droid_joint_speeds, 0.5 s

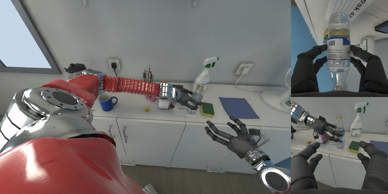R joints 26 22 -45 102 62 -30 62, 529 76 145, 47 86 -21, 88 -48 -1, 100, tips 18 -58 147, 18 58 147, -18 58 147, -18 -58 147. L joints 44 59 -65 103 -152 25 131, 621 253 103, 78 -37 -50, 43 90 0, 52, tips 18 32 146, 18 -36 146, -18 -37 146, -18 33 146. Torso joints 528. Camera 73 63 598, 48 55 -68, 76 -65 0

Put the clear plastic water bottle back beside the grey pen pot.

[0.00, 0.00, 0.00, 0.01, 0.00, 0.00, 0.00, 0.20, 0.000, 0.000, 0.000, 0.000, 0.000, 0.000, 0.000, 0.000, 0.000, 0.000, 0.000, 0.000, 0.05, 0.07, 0.01, 0.12, 0.05, 0.09, 0.01, 0.73, 0.000, -0.019, -0.008, 0.000, 0.022, -0.013, 0.000, 0.021, -0.012, 0.000, -0.023, -0.012, 0.000]
